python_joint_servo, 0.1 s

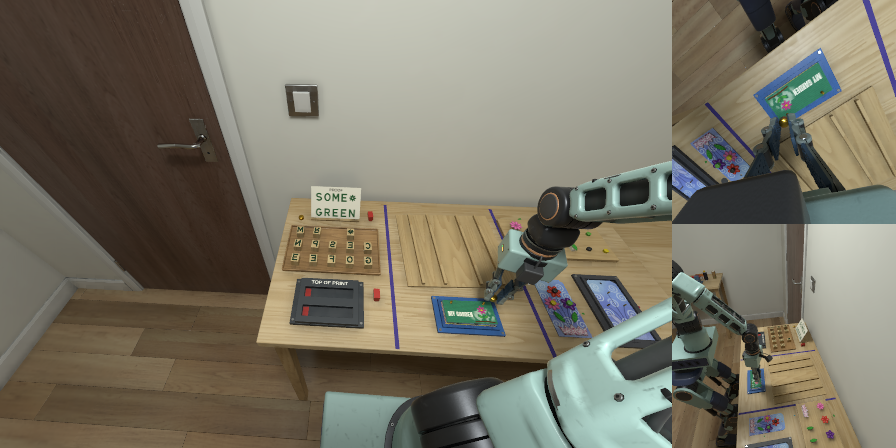R joints 76 29 48 127 -36 39 -164, 342 -210 88, 0 0 -100, 30 95 0, 16. Torso joints 347. Base. Camera -1 141 682, 67 5 -74, 7 -100 0
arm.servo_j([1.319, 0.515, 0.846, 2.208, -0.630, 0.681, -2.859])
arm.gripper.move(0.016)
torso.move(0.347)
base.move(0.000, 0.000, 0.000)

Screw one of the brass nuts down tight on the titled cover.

arm.servo_j([1.360, 0.539, 0.902, 2.207, -0.662, 0.695, -2.905])
arm.gripper.move(0.007)
